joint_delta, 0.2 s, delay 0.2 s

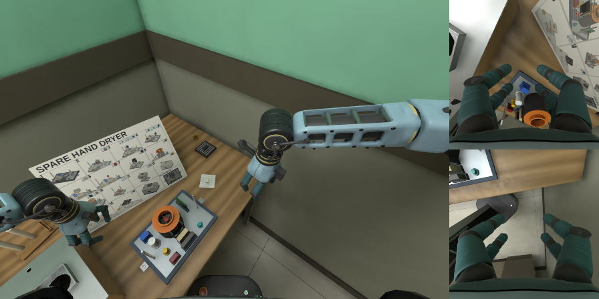R joints 100 38 -109 119 -89 76 -55, 383 -99 1071, 0 0 -100, 70 -71 0, 58, tips 18 -38 130, 19 37 131, -19 37 131, -19 -37 131. L joints 61 100 -96 128 -109 60 32, 284 396 963, 0 0 -100, 100 0 0, 38, tips 18 28 131, 19 -27 131, -19 -27 131, -19 27 131. Torso joints 847. Base. Camera 129 2 1542, 63 0 -77, 1 -100 0

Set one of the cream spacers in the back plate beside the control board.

R499499499499499500500501t500500500i500501500m500501500r500499500 L536564465301655456335501t500500500i500499501m500500500r500500500 B500500500
